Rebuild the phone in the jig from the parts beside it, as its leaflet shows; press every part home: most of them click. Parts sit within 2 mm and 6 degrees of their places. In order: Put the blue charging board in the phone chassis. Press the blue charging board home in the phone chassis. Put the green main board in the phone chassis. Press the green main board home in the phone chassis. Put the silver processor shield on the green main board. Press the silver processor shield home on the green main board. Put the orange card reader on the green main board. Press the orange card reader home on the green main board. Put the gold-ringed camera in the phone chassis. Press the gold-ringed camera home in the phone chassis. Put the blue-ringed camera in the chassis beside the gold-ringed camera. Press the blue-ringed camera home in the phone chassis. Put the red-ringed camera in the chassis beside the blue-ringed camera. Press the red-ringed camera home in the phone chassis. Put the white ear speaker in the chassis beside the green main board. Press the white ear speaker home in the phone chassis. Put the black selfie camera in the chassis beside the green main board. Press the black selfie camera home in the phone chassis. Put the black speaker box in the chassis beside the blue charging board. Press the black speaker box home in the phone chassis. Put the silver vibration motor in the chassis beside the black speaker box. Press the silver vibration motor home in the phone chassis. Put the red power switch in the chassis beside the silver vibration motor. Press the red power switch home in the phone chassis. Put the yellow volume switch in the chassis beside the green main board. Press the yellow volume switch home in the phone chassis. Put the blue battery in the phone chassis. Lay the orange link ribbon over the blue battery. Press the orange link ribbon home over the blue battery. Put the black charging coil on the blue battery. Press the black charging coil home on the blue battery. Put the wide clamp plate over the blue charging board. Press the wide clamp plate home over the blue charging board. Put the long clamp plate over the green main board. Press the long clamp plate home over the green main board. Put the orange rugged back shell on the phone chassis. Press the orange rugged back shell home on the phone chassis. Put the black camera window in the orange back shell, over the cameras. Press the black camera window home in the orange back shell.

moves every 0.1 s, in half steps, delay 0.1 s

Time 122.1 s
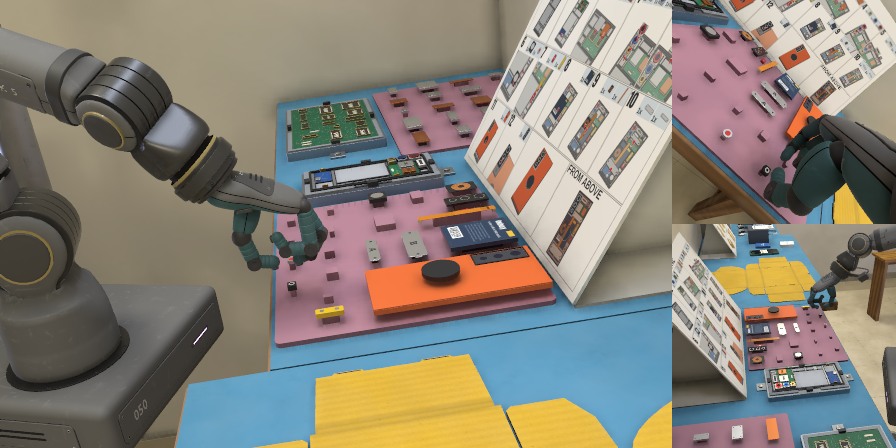C523 R477577412502600500600498506005t515527590i515552592m506537562e380512437

R503532499
R503530499
R503524499
R501514498
R500508500
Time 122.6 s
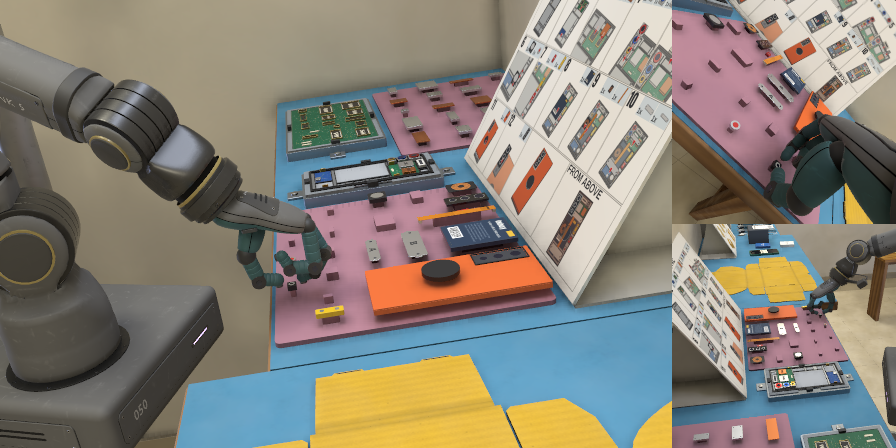C523 R477582412502600500600498506005t515527590i515552592m506537562e381512436

hold
hold
hold
Rt500504500i501495500
hold
Ri501495500
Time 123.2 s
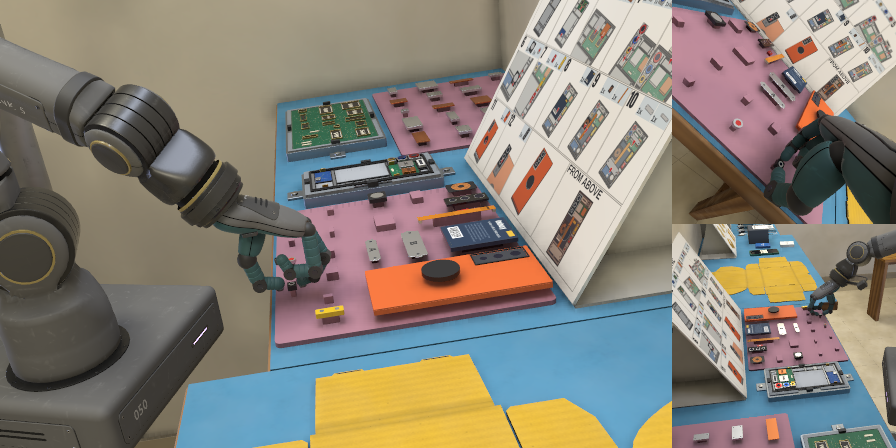C523 R477583412502600500600498506002t515528591i515550592m506537562e381512436

Rt500503500i500495500
Rt500500499i500498499
Rt500502498i500497497m500500497
R501502498i501497497
Rt501505498i501496498
Rm500500497
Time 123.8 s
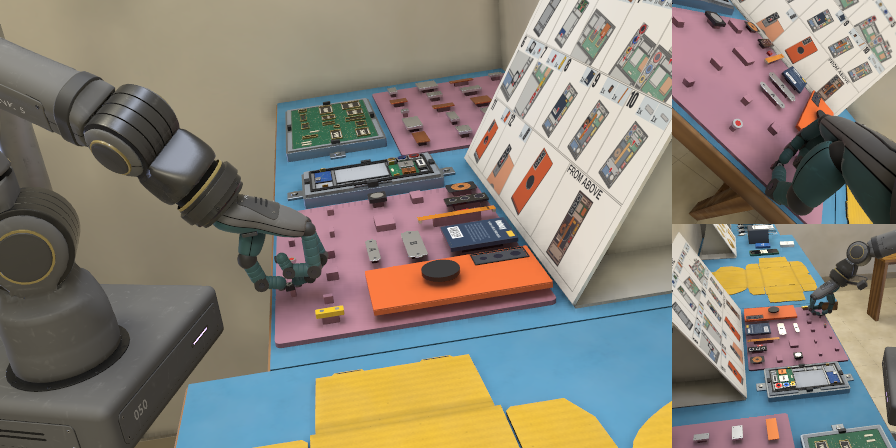C523 R477583412502600500600498506000t514529590i516547591m506537560e381512436

hold
Rt501504499m500500497
hold
R503500499
R503496499
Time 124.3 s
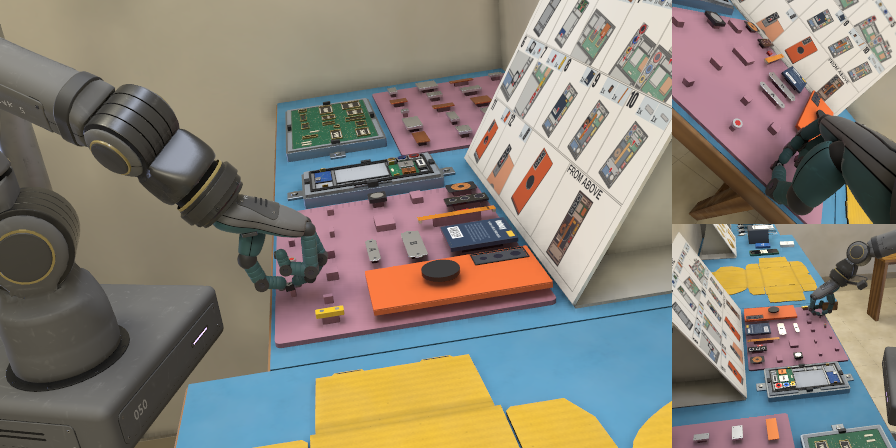C523 R477583412502600500600498506000t515529591i516547592m506537556e381512436

R503490499
R501480498
R502472501
R508462514
R519456534
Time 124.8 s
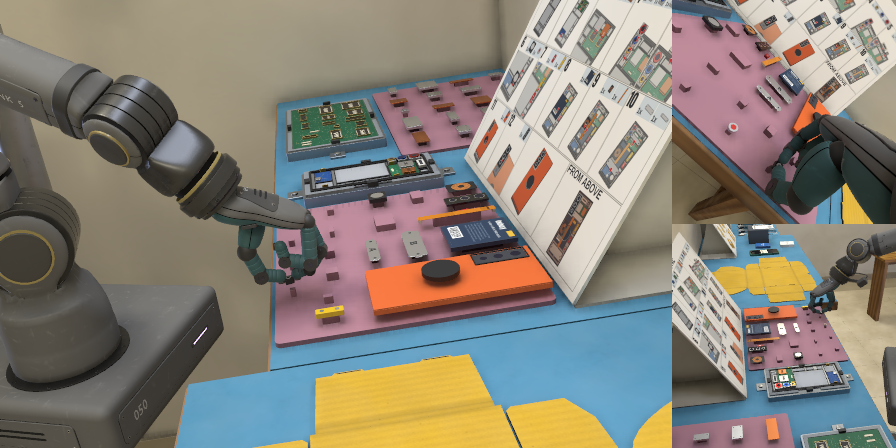C523 R477580412502600500600498506000t515529591i516546592m506537556e381512436

R538456566
R554464594
R565478612
R570490619
R570500622
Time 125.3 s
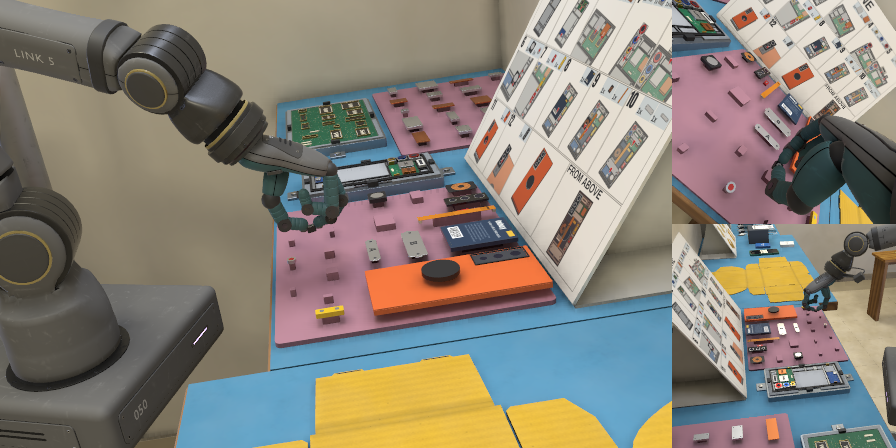C523 R485572426502600500600498506000t515529591i516546592m506537556e384510439

R570506622
R570508622t500505497m500501499
R568512621
R568512621
R568514621
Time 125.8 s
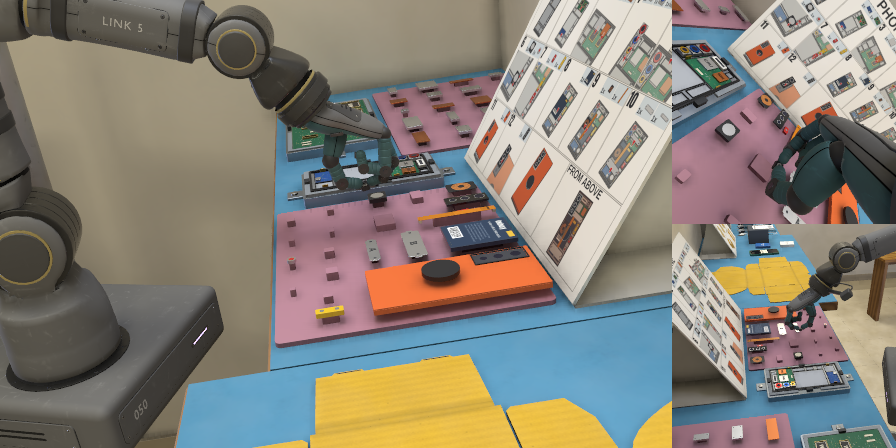C523 R500573450502600500600498506000t514529591i516547592m506537555e397508444

R570514622
R567518620
R558520603
R544522579
R527516546
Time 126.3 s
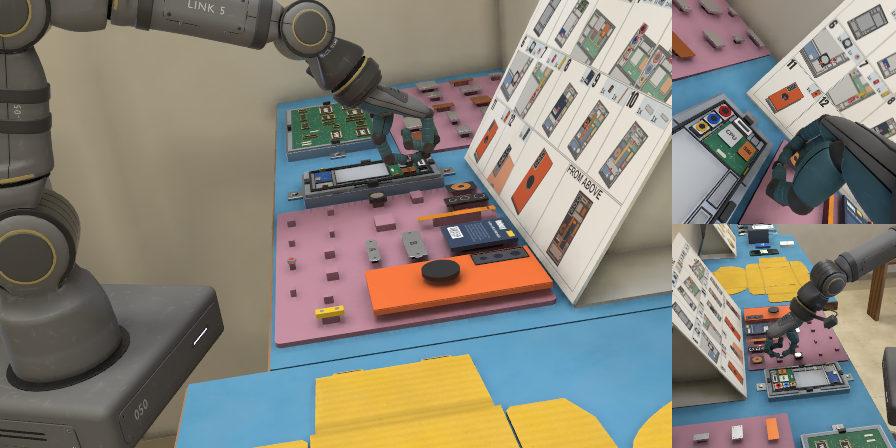C523 R514577475502600500600498506000t514529591i516547592m506538555e414510450

R513508521
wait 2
R501500498
hold
R501502498500504500500
R501508498503510499500
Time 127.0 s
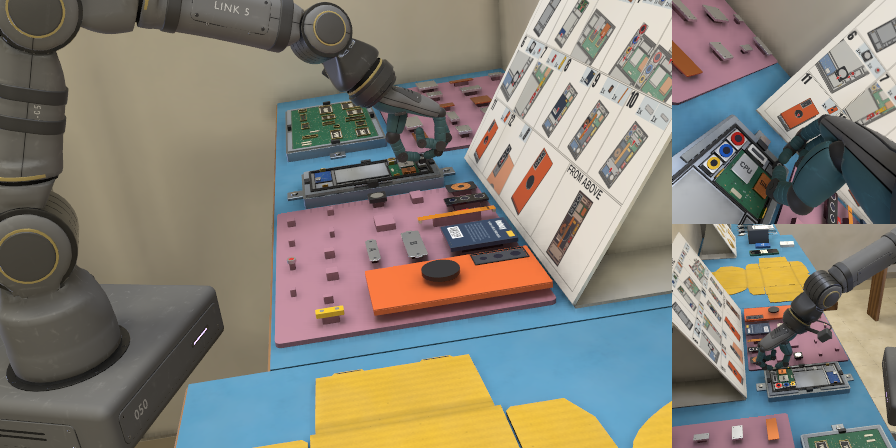C523 R517579481502600500600498506000t514529590i516547592m506538555e419511452

R502512497504512500500
R502514497
R502510497
hold
Rt501502499i500498499
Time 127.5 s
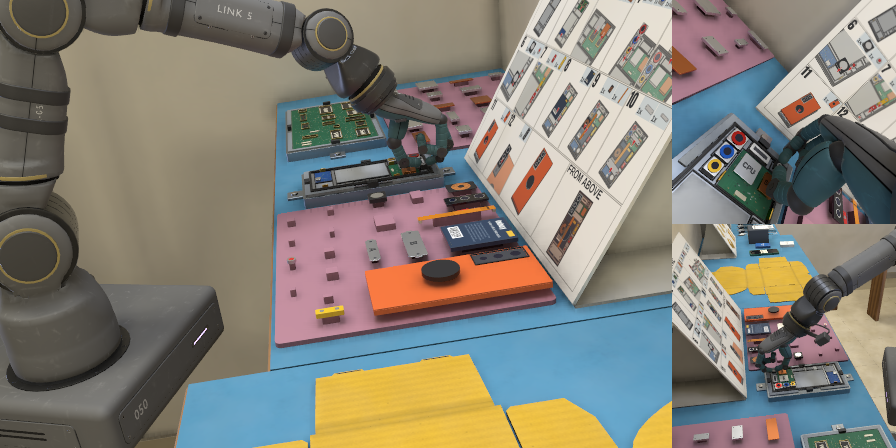C523 R518581481502600502600498501000t514529590i516547592m506538555e419511453

Rt501500500i500499500
Rt500499500i500501500
Rt500498500i500502500
Rt500497500i500503500
Rt500496500i500503500
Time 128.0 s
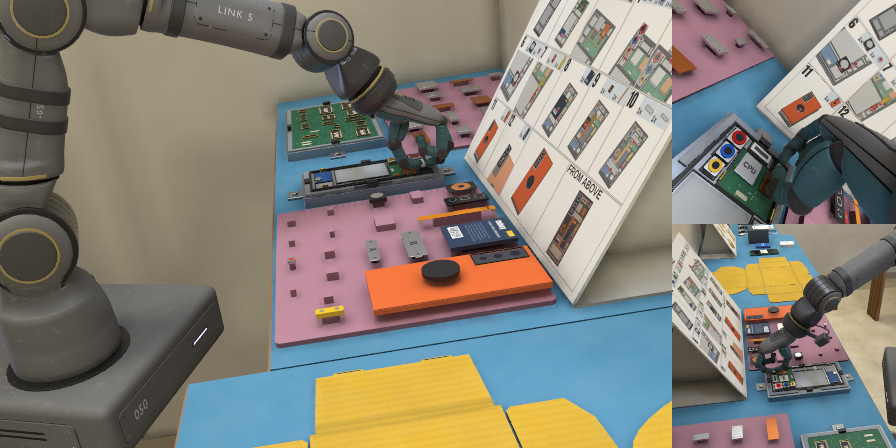C523 R518581481502600502600498501001t514529590i516547592m506538555e419511453

hold
hold
Rt500498500
hold
hold
R498496499500500496500t500500501
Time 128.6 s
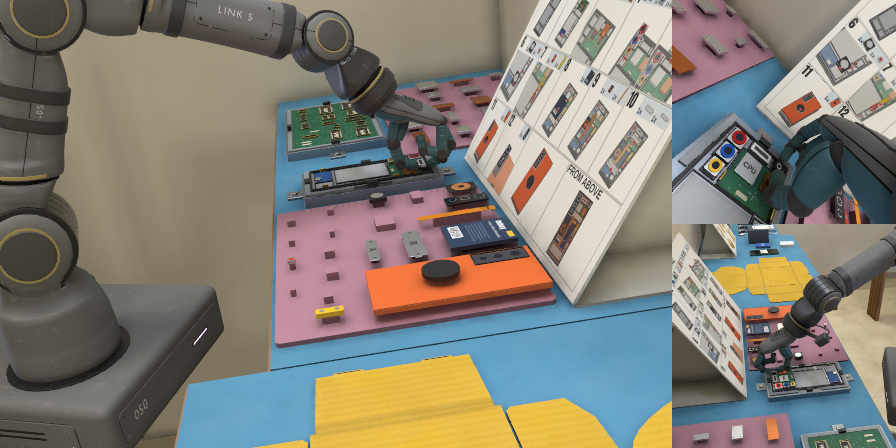C523 R518581481502600502600498501007t514525590i516550592m506538555e419511453

R501490498499500490500
R512490500498500483500t500501500
R523492500497502477500t500502500i499502500m500499503
R522500501m500499504
R513506501499500490500m500500505
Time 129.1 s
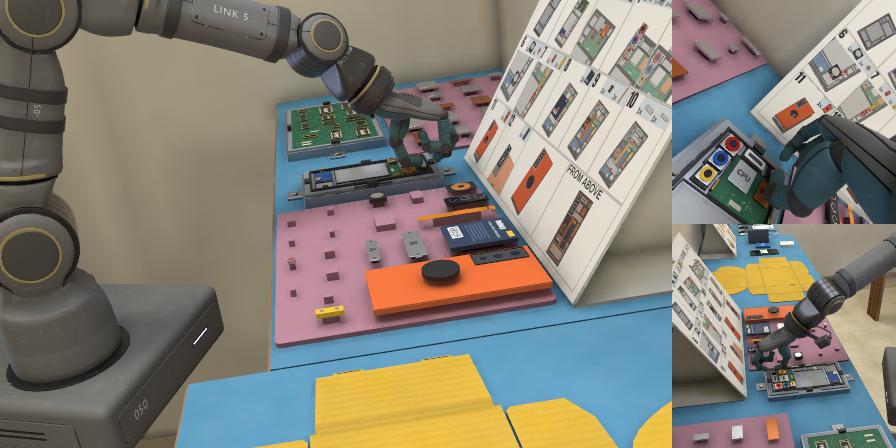C523 R520580481512599501599488500006t514526591i515551592m506537556e418511453

R503512499m500500504
R497518498
R495522497
R495526497
hold
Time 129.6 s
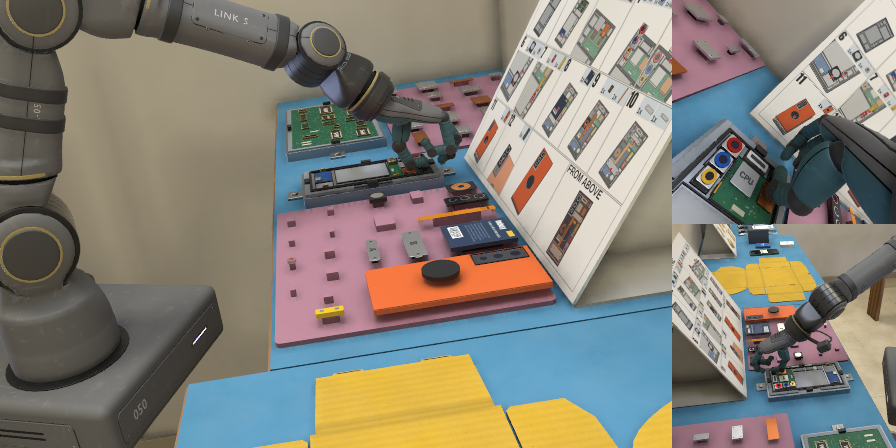C523 R520581481515599501599485501003t514529588i515552592m506537561e419511454

Rt501497503
R502520497t501495504
Rt501494505
Rt501493506
Rt502492506
R506510497t502491506
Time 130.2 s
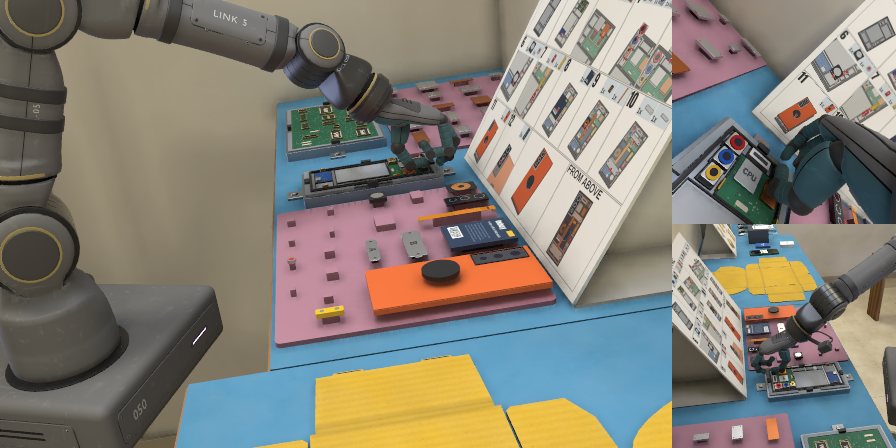C523 R520582481514599501599486501001t514531588i515552592m506537561e418511454

R511492497t502490507
R507474492499500502500t502483507i500505499m500500501
R494458483498498503500t501483505i499506499
R470454469499496506500t500485502
R446464450499496509500t499500498
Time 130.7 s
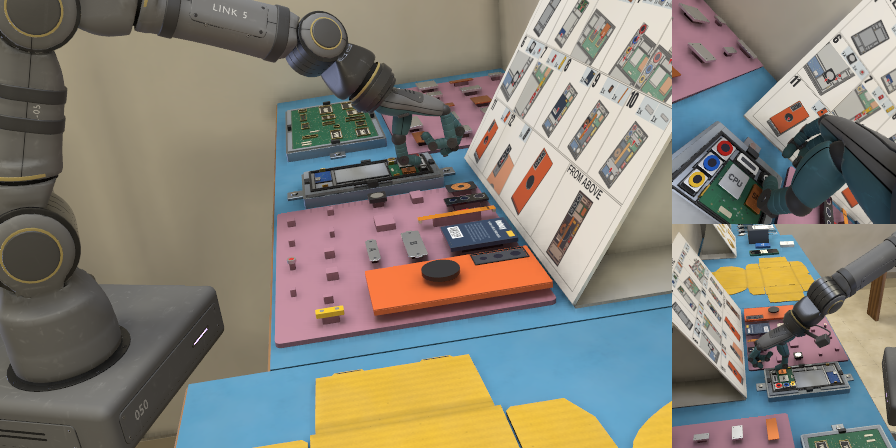C523 R520577480513599500599487501019t516515594i514557591m506537562e418511453

R426482436500494512500t499506496
R419496428500494512500t499508497
R424508432500494512500t499505498
R436516442500496512500
R456518460498496511500
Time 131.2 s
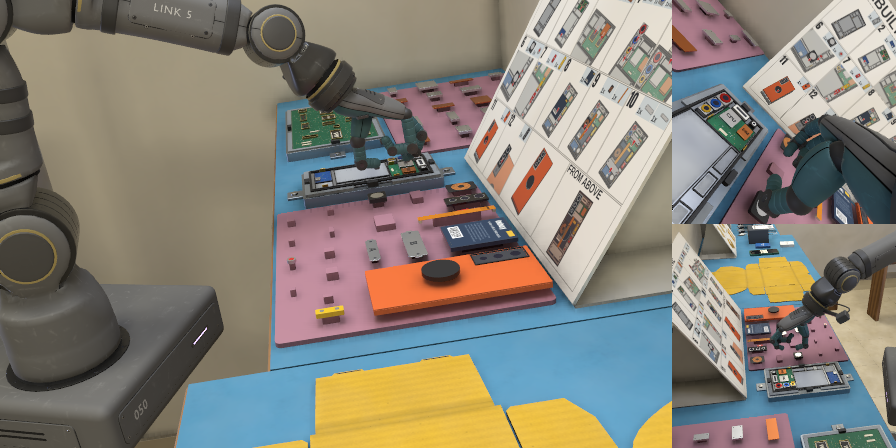C523 R505575468506600500600494505015t514520591i514558591m506537562e404508447

R475514479
R490508490
hold
hold
hold
R501514498
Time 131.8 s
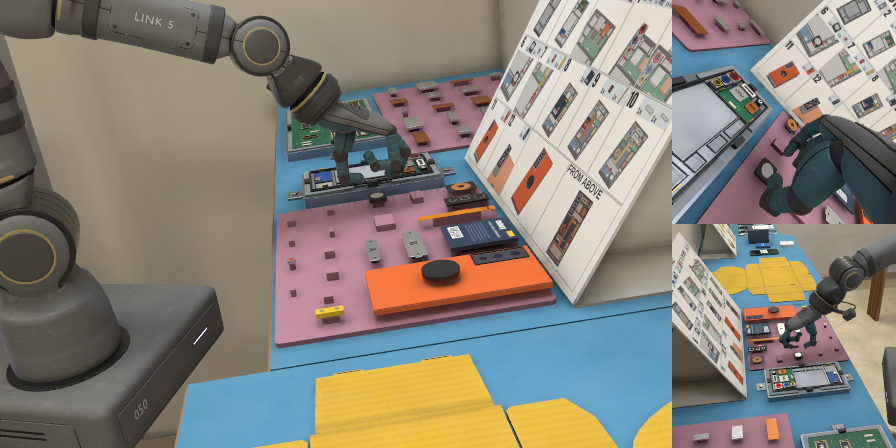C523 R501577464502600500600498506014t514521591i514558591m506537562e400508446

R501526498
R501532498
R501528498
R501518498
R501512498
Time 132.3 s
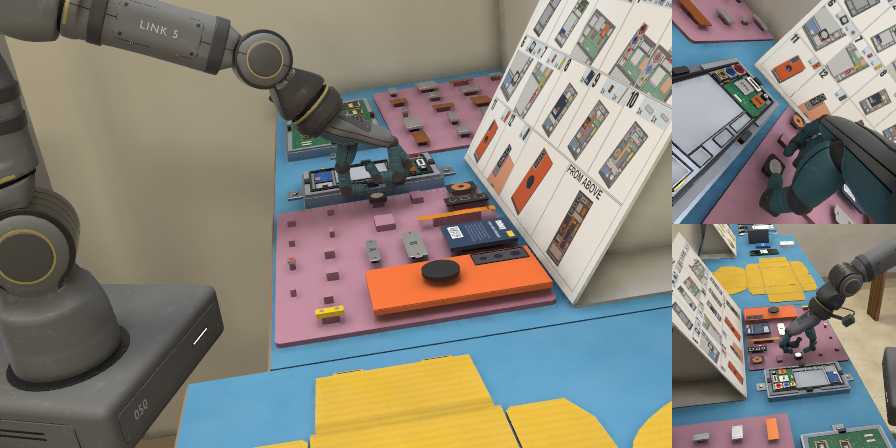C523 R501581464502600500600498506014t514521591i514558591m506537562e401508446

hold
hold
hold
Ri500498500
Rt500503500i500495500
hold
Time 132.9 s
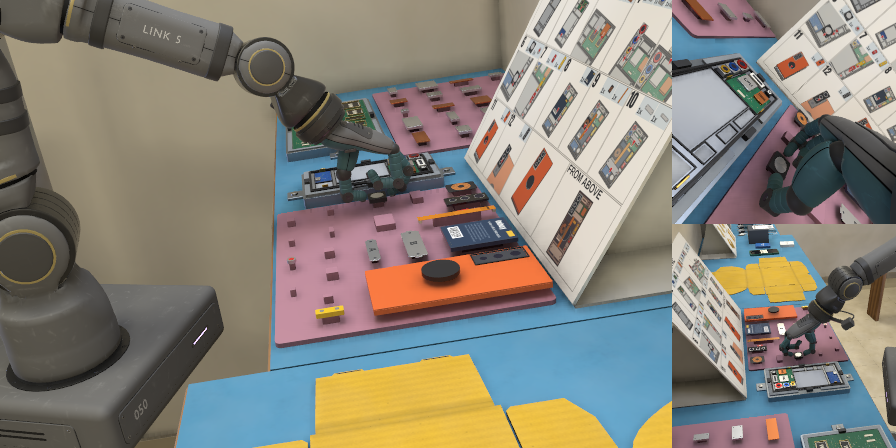C523 R501583464502600500600498506014t514521591i514558591m506537562e402508446

Rt500504500i500495500
Ri500495500
Rt500500499i500499499
Rt500502498i500497498m500500498
Rm500500497
Rt501504499i501496499
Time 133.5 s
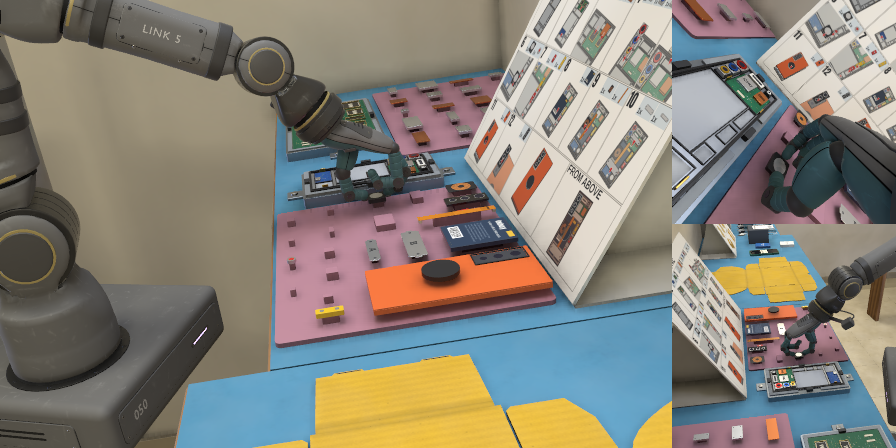C523 R501583464502600500600498506010t514523590i515553591m506537562e402508446

Rm500500497
Rt500503499m500500497
hold
hold
R501496498m500500498
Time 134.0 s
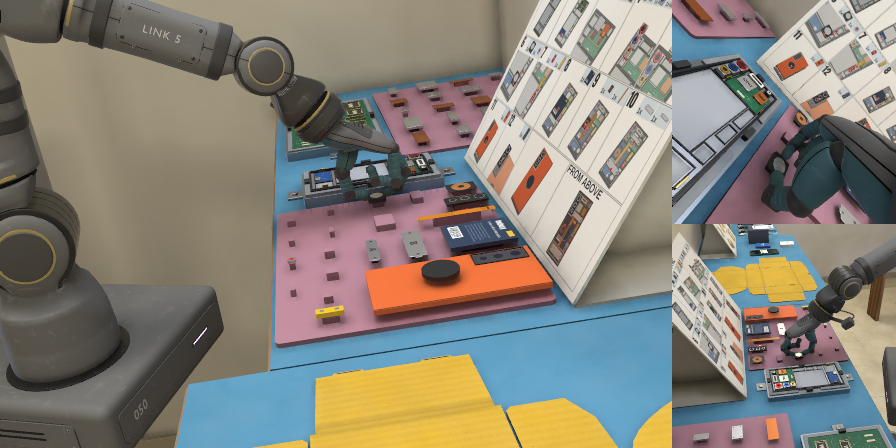C523 R501583464502600500600498506009t515523591i515553592m506537557e402508446

R501490498
R501480498
R495474504
R469470530
R435474560e446502482
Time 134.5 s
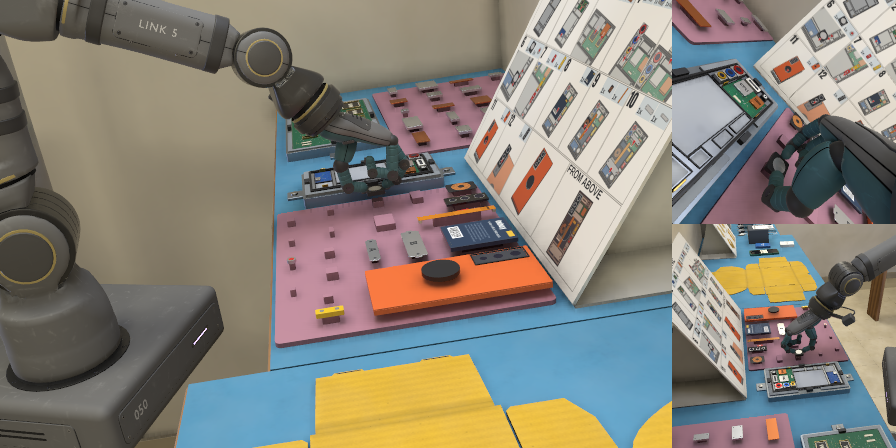C523 R500580464502600500600498506009t514523591i515553592m506537555e401508446

R412488580
R407504585
R433512560
R463508532
R488504509502500501500
